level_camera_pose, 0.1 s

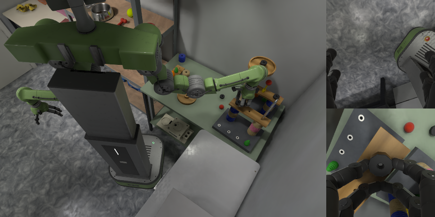R 437 980 663, -1 100 0, 8 0 100, 27, tips 18 -21 146, 18 22 146, -18 5 140, -18 -5 140. L -791 1099 657, 0 100 0, 91 0 40, 126, tips 18 74 147, 18 -74 147, -18 -74 147, -18 74 147. Base. Camera 1942, -3 84 54, 100 3 0
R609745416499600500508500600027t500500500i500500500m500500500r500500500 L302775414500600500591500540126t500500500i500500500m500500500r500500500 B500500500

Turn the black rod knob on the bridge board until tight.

R609745414499600500555500584012t500537480i500450467m500470479r500531478
